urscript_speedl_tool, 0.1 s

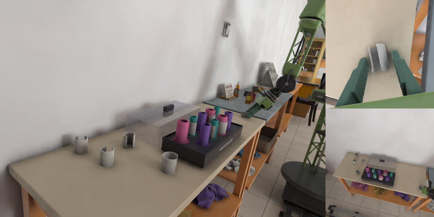R 493 319 1096, -58 80 15, 25 0 97, 44. Base. Camera 332, 3 29 96, 99 -11 0

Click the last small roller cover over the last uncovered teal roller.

speedl(in_tool([0.001, 0.003, 0.012, 0.00, 0.00, 0.00]), a=5)
rq_move(146)
set_base([0.000, 0.000, 0.00])
